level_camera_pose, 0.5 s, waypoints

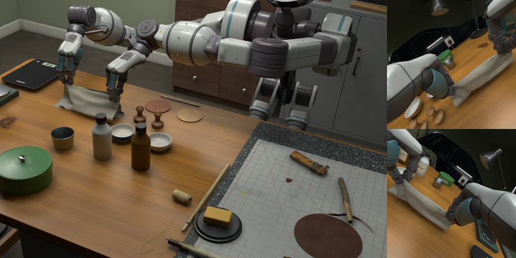R -400 840 1599, -8 95 -30, -23 -31 -92, 0, tips 20 54 153, 31 63 155, 5 64 155. L -225 847 1509, -16 96 -23, 54 29 79, 0, tips 17 -47 154, 25 -65 155, 6 -65 155. Camera 1840, 3 54 84, 100 -6 0
R400710650492595470477469408000t500500500i500500500m500500500 L444712627484596477554529579000t500500500i500500500m500500500

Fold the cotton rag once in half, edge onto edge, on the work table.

R405719661489588453479452415000t504523490i498485494m502492496 L449719639474588461550547572000t507472489i503520492m501508496
